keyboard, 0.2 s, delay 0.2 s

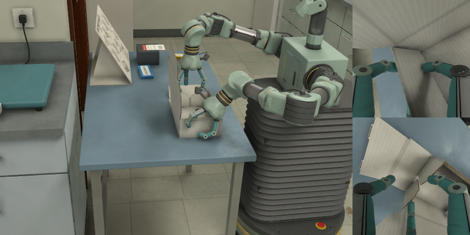R 74 781 1670, -4 100 -3, 19 -2 -98, 78, tips 0 -47 146, 40 24 146, -41 23 146. L 85 830 1410, -66 74 -10, -15 0 99, 52, tips 0 34 135, 29 -17 135, -30 -17 135. Base. Camera 867, 1 49 87, 100 -3 0

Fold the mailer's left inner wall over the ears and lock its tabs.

R> z5 L> a1 f1 s1 x12 thumb 0 1 1 index -8 6 -2 middle 9 5 -2
